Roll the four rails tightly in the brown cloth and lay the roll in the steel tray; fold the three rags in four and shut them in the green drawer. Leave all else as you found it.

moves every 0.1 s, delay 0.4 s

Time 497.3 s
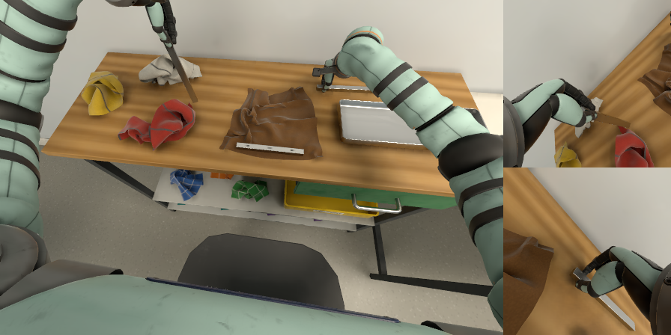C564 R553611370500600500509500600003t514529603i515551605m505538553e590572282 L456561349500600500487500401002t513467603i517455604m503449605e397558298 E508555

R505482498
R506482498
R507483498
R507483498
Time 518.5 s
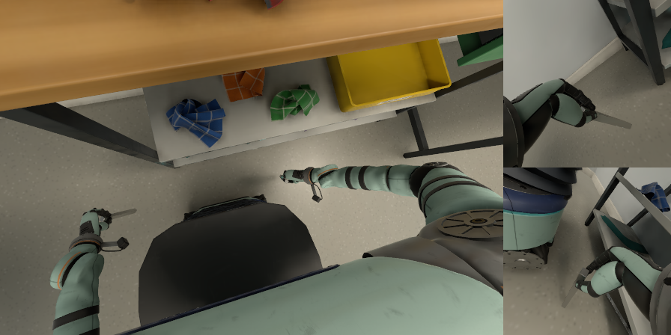C581 R563701251500598481408507538003t513529604i513550604m505538553e609588248 L408667221500600500554500416002t512467603i517455604m503449606e440586144 E485555

hold
hold
R500498500501499500500 B500500500
R503501503501494500500t501519492i503481492
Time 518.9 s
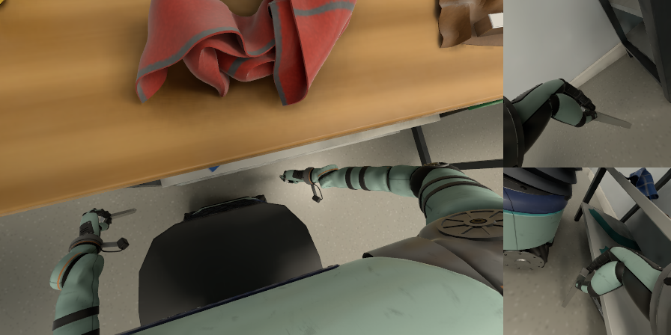C581 R563701250500598481408507538003t513528604i513550604m505538553e610588245 L408667221500600500554500416002t512467603i517455604m503449606e440586141 E485555

R506503506500488500500t502520492
R507502507501485501500t502521491i501479490 L500498500
R508502507501485501500t506520492
R508503507501485500500t511517493i494481490
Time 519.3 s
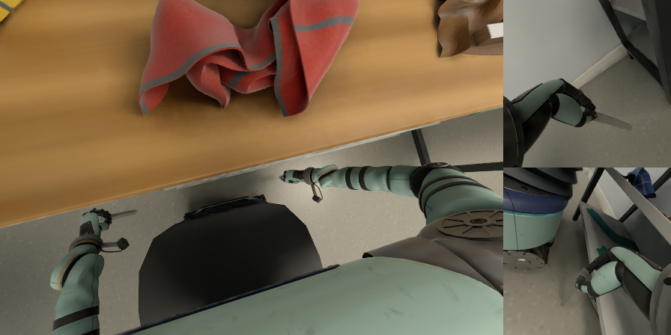C581 R563701252500598482407507537003t513529604i513550604m505538553e609588246 L408667222500600500554500416002t512467603i517455604m503449606e440587142 E485555

R507503507501485500500t514518493i500480491
R507503507501485501500
R508503507501485501500t511522491i503480491
R508502506501485500500
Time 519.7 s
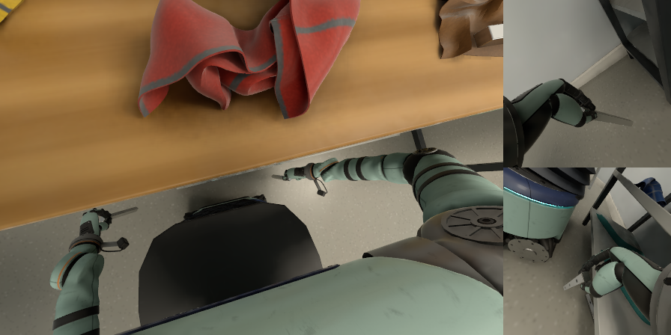C581 R566703254502599483402505518000t505532602i517549604m505538553e605588254 L408667222500600500554500416002t512467603i517455604m503449606e440587141 E485555

R507503506501486500500t502522491
R504504505501491500500
R498498500500502500500t498521491
hold
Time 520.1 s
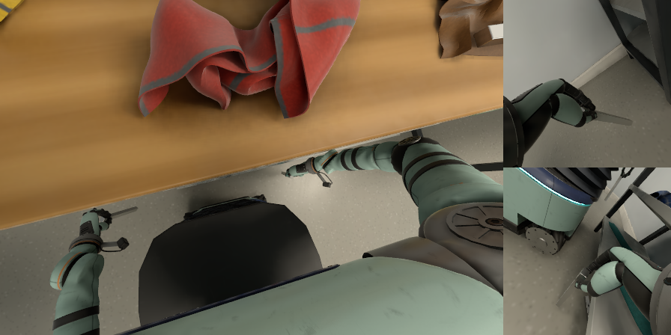C581 R569705257504599486400504495002t516529604i513550605m505538553e599590260 L408667222500600500554500416002t512467603i517455604m503449606e440587141 E485555

hold
hold
Rt497520491i504479490 L500497500
R499498499500499501500t497518492i504481491
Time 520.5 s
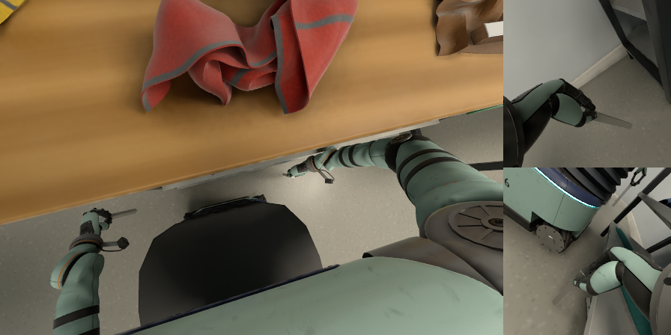C581 R571706258506599487401504487002t518529604i513550605m505538553e597590262 L408668222500600500554500416002t512467603i517455604m503449606e441587142 E485555

R500498494500496501500t497517493i504482492
R500499490500494500500t498516494i503483493
R500498488500493500500t500516494i501484493
R500497488500493500500t505514495
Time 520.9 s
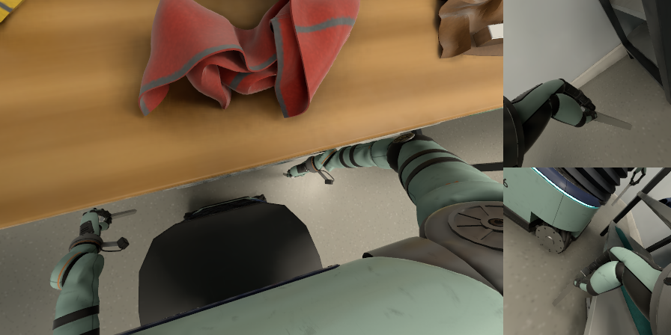C581 R571706257506599486401504487002t517529604i513550605m505538553e598590262 L408667222500600500554500416002t512467603i517455604m503449606e440587142 E485555

R501498488500493500500i500485494
R501498488500493500500t507515495
R501498487500492500500t505515495i501486494
R500498489500493500500
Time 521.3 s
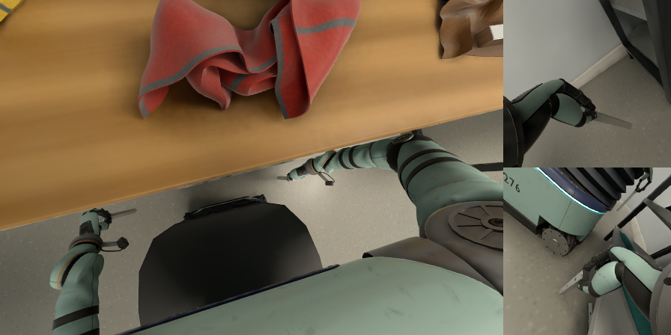C581 R571706252506599487403503478002t509529604i515550605m505538553e597590261 L408667222500600500554500416002t512467603i517455604m503449606e440587141 E485555

hold
R500498499
hold
Rt500515495i502486495
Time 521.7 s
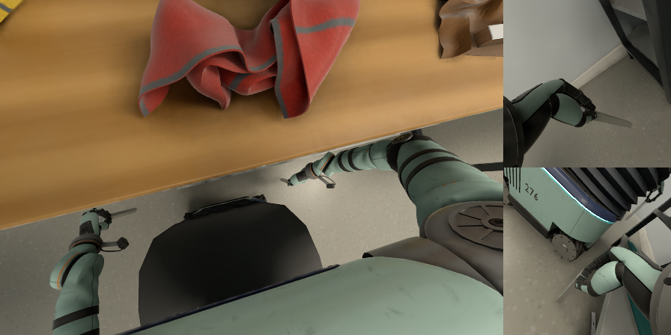C581 R571706248508599488405503468003t514528604i514550605m505538553e597590261 L408667222500600500554500416002t512467603i517455604m503449606e440587141 E485555

R500498500502500500500
R498499501507499500500
R497500503512499501500
R498500504513499501500
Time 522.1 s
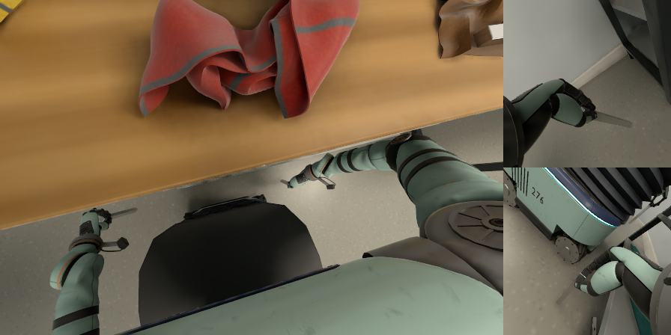C581 R571706247508599488406503465003t515528604i513550605m505538553e597590262 L408667222500600500554500416002t512467603i517455604m503449606e440587141 E485555

R498500503513499500500
R497500503514499500500
R499501503512500500500
R500503501506500500500
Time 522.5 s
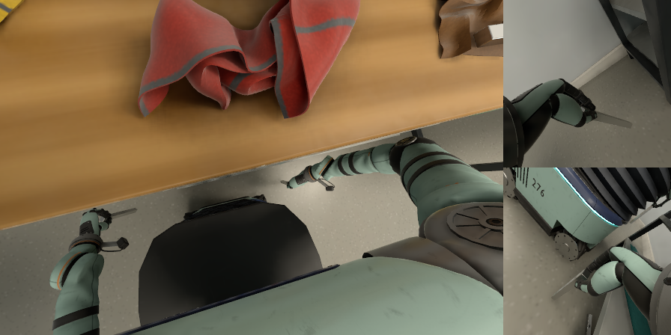C581 R570706248508600497407506465003t514528604i513551605m505538553e600590259 L408667222500600500554500416002t512467603i517455604m503449606e440587141 E485555

R500504500
R499505499
R501504497
R503501491
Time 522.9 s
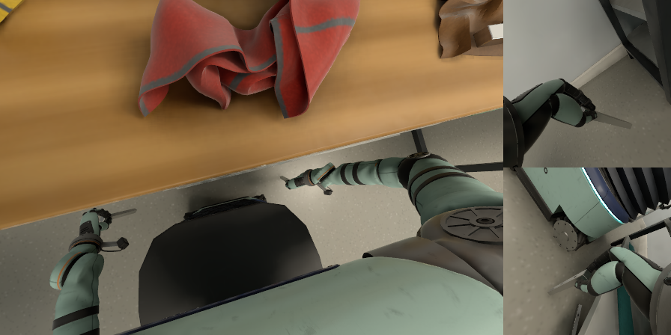C581 R570708250508598516407513466003t514529604i513551605m505538553e604591250 L408667222500600500554500416002t512467603i517455604m503449606e440587141 E485555

R505500487
R505500486
R506499485
R506500485t500514495i503485494
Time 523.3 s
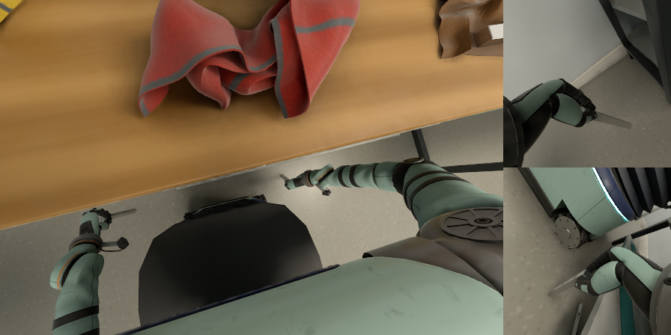C581 R570710249508598517407513466003t514529604i513551605m505538553e603593248 L408667222500600500554500416002t512467603i517455604m503449606e440587141 E485555

R506501486
R506502486
R505502485
R505502486
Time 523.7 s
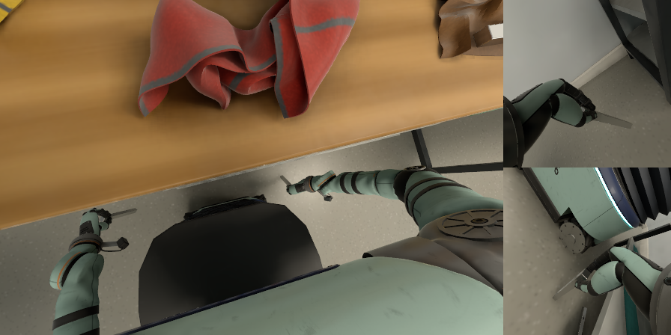C581 R572711243508598517407513466003t514529604i513551605m505538553e604593244 L408667222500600500554500416002t512467603i517455604m503449606e440587141 E485555

R506503486
R506504487
R506504487
R506505487
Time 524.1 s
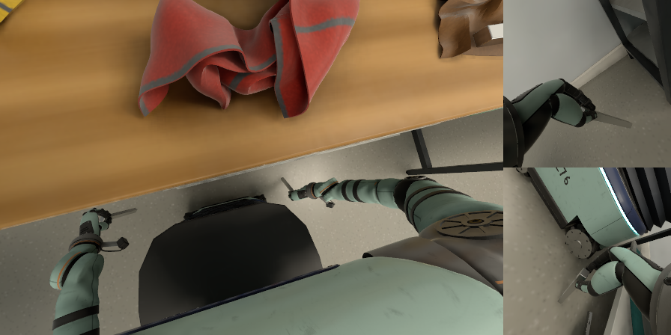C581 R574713237508598517407513466003t513529604i514551605m505538553e604595238 L408667222500600500554500416002t512467603i517455604m503449606e440587141 E485555

R505506487
R506506488
R505507489
R505507490
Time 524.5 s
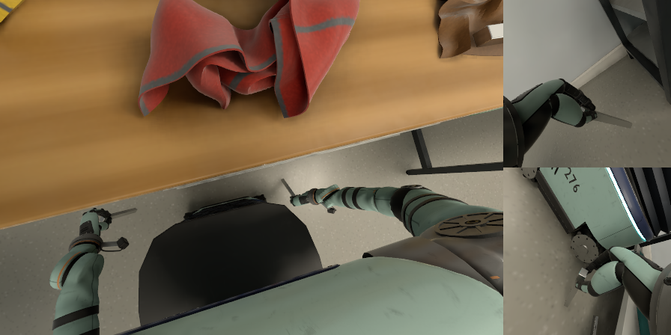C581 R577715232508598517407513466003t513529604i514551605m505538553e603596234 L408667222500600500554500416002t512467603i517455604m503449606e440587141 E485555

R505506491
R504507491
R503506493
hold
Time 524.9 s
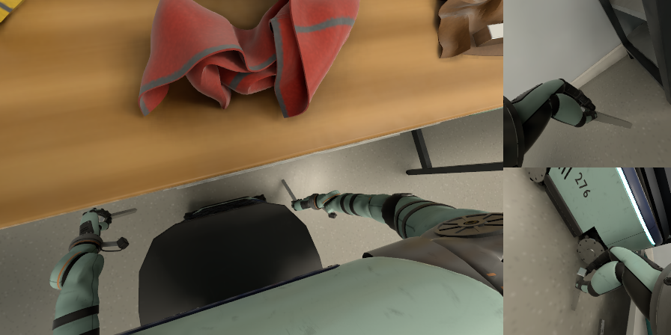C581 R579719226507598517407513466003t513529604i514551605m505538553e599600229 L408667222500600500554500416002t512467603i517455604m503449606e440587142 E485555

R500499499
hold
hold
hold
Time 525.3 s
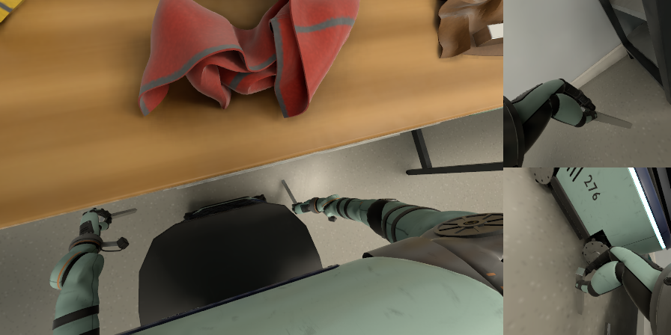C581 R581722223507598517407513466003t513529604i514551605m505538553e592604226 L408667222500600500554500416002t512467603i517455604m503449606e440587142 E485555

Rt503514495
R500499500
Lt499490496
hold
hold
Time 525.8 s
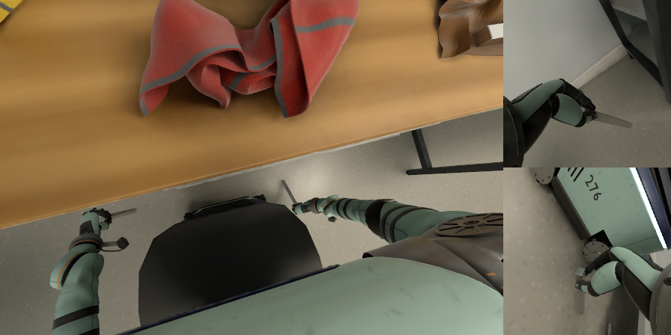C581 R581722223508598517407513466003t513529604i514551605m505538553e592604226 L408667222500600500554500416002t512467603i517455604m503449606e440587142 E485555

R502502498
R502504497
R499502502
R496500509
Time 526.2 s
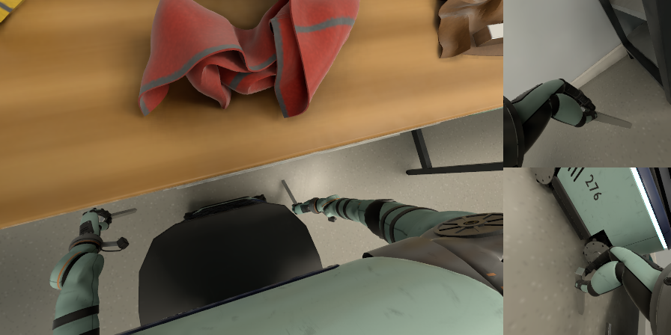C581 R581722223508598517407513466003t514528604i514551605m505538553e592604226 L408667222500600500554500416002t513467603i517455604m503449606e440587142 E485555

R495499513
R495499513
R495499513
R494498513
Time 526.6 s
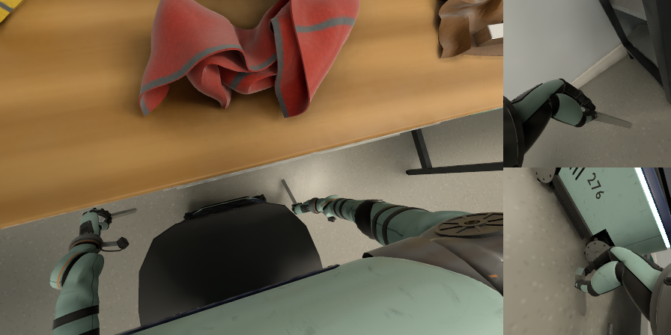C581 R581724223508598517407513466003t514528604i514551605m505538553e587606226 L408667222500600500554500416002t513467603i517455604m503449606e440587142 E485555

R494498512
R495499511
R498499508
hold
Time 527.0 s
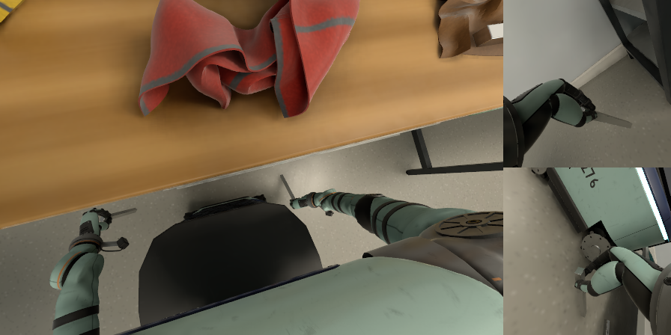C581 R579724229508598517407513466003t514528604i514551605m505538553e587606229 L408667222500600500554500416002t513467603i517455604m503449606e440587142 E485555

hold
hold
R496498504
R492498508
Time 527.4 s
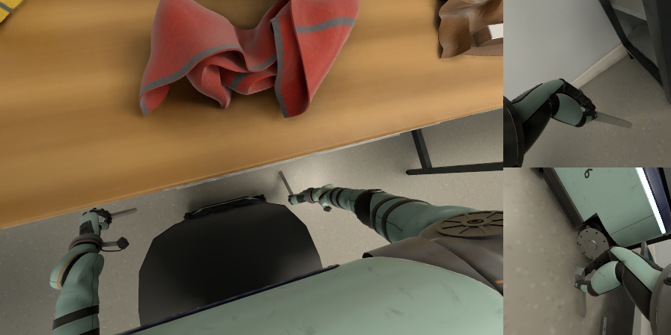C581 R578724233508598517407513466003t514528604i514551605m505538553e587606232 L408667222500600500554500416002t513467603i517455604m503449606e440587141 E485555

R491498510
R491498510
R491498510
R491498509
R491498510501499500500
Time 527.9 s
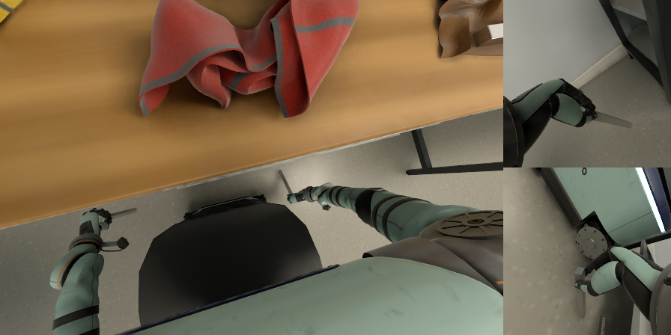C581 R576724235508598517407513466003t515528604i514551605m505538553e587605233 L408667222500600500554500416002t513467603i517455604m503449606e440587141 E485555

R491498510
R492499510t499514495
R492499509
R494498506
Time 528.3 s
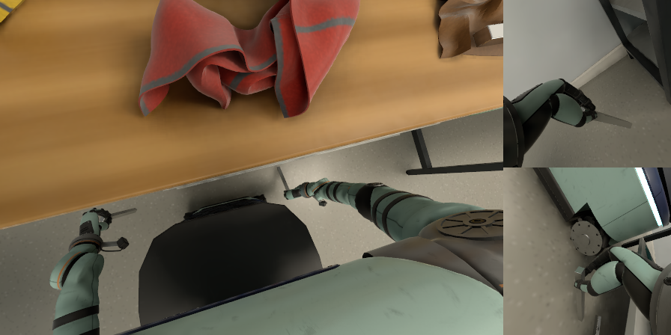C581 R572724239508598517407514466003t515528604i514551605m505538553e587605236 L408667222500600500554500416002t513467603i517455604m503449606e440587141 E485555

hold
hold
hold
B500504500
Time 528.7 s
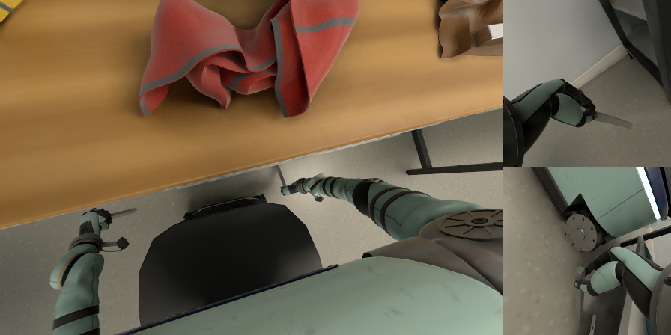C581 R568724244508598518407514465003t515528604i514551605m505538553e585605239 L408667222500600500554500416002t513467603i517455604m503449606e440587141 E485555

B500517500
B500532500
B500542499
B500543499
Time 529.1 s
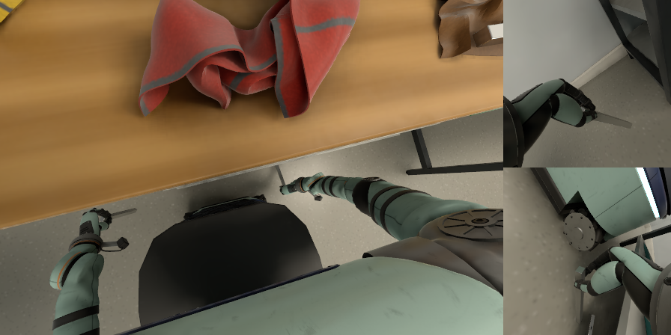C581 R568724244508598518407514465003t515528604i514551605m505538553e586605239 L408667222500600500554500416002t513467603i517455604m503449606e440587141 E485555

B500534500
Rt498514495 B500518501
hold
hold
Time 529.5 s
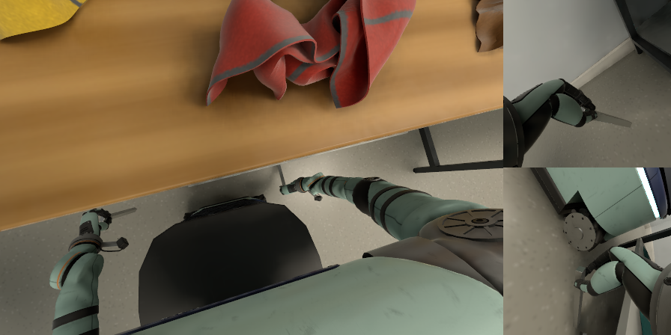C581 R568724244508598518407514465003t516529604i514551605m505538553e588605239 L408667222500600500554500416002t513467603i517455604m503449606e443587142 E485555

hold
hold
hold
Rt497514495
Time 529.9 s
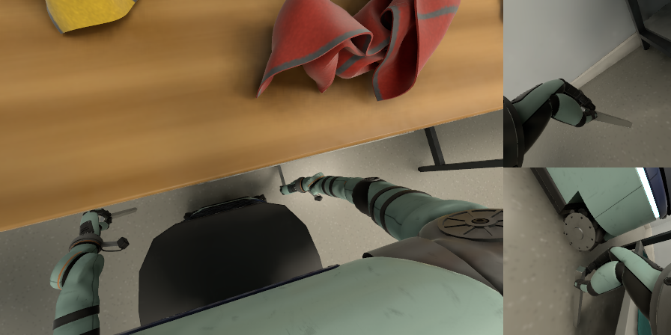C581 R568724244508598518407514465003t516529604i514551605m505538553e585605239 L408667222500600500554500416002t513467603i517455604m503449606e441587141 E485555

hold
Lt497491496
hold
hold
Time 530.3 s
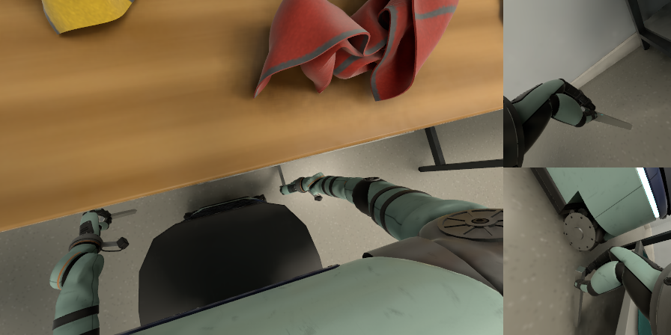C581 R568724244508598518407514465003t515529604i514551605m505538553e586605239 L408667222500600500554500416002t513467603i517455604m503449606e440587141 E485555

R498498503500502500500
R495498506500504500500
R493498508500505500500
R492498509500505500500
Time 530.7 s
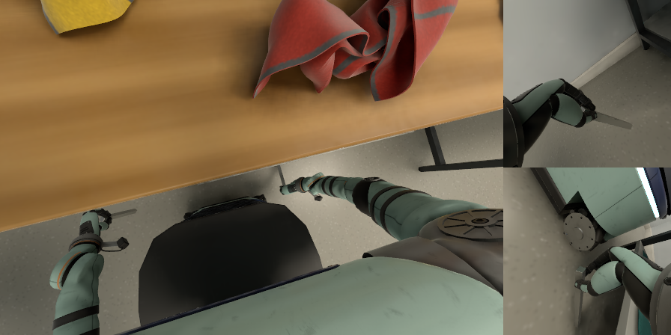C581 R568724244508598518407514465003t515529604i514551605m505538553e586605239 L408667222500600500554500416002t512467603i517455604m503449606e440587141 E485555

R492498509500505500500
R493498509500506500500
R493498509500506500500
R493498509500505500500
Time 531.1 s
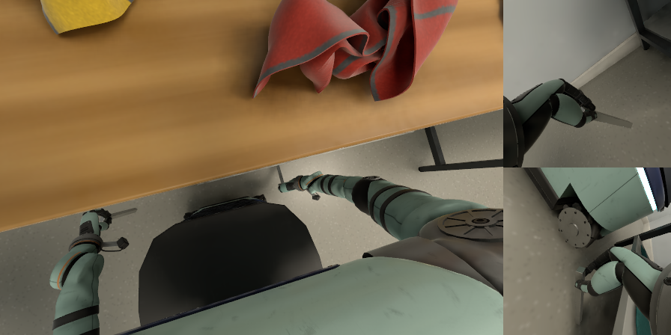C581 R565724247509598517405514472003t514529604i514551605m505538553e585605240 L408667222500600500554500416002t512467603i517455604m503449606e440587141 E485555

R494498509500506500500
R496499508500507501500
R496499507500508501500
R496498508500508500500
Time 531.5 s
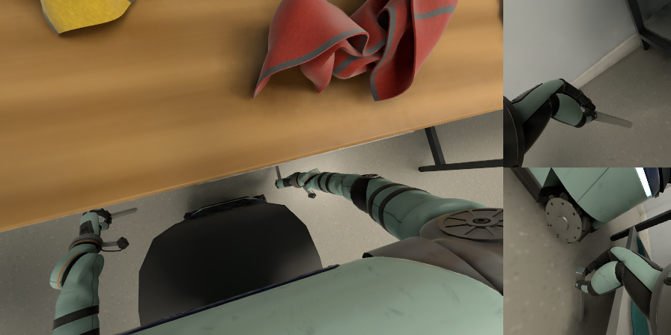C581 R563724251511598517403514479003t513529604i514551605m505538553e584605241 L408667222500600500554500416002t512467603i517455604m503449606e440587141 E485555

R496498508500508500500
R496498508501508500500
R497498507501508500500
R497498507500508500500t502513495
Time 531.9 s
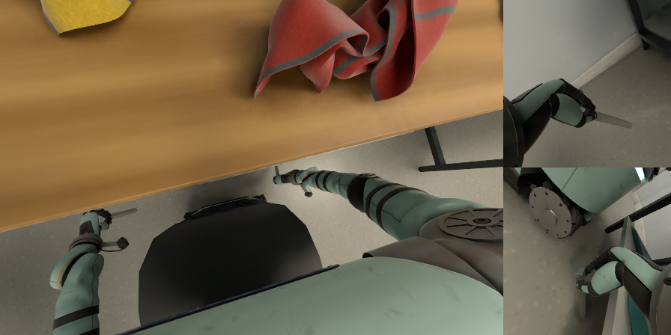C581 R560724255512598515401514492003t512529604i514551605m505538553e582606241 L408667222500600500554500416002t512467603i517455604m503449606e440587141 E485555

R497498505500505500500
R499498503500502500500
hold
hold
